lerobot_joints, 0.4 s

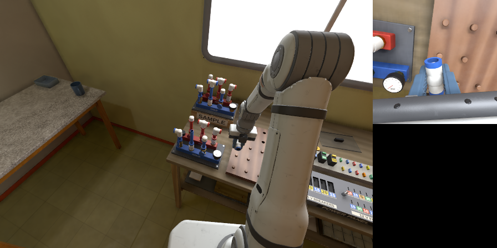R joints 6 31 118 0 31 -2, 515 -50 84, 0 0 -100, -7 -100 0, 23. Torso joints 574. Base. Camera 4 156 743, 69 5 -72, 8 -100 0
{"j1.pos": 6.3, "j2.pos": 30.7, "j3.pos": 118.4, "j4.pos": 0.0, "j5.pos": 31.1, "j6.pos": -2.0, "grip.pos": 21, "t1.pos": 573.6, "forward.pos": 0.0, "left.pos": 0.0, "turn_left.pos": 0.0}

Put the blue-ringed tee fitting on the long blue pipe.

{"j1.pos": -2.1, "j2.pos": 23.2, "j3.pos": 116.7, "j4.pos": -0.3, "j5.pos": 40.3, "j6.pos": -21.6, "grip.pos": 0, "t1.pos": 573.6, "forward.pos": 0.0, "left.pos": 0.0, "turn_left.pos": 0.0}
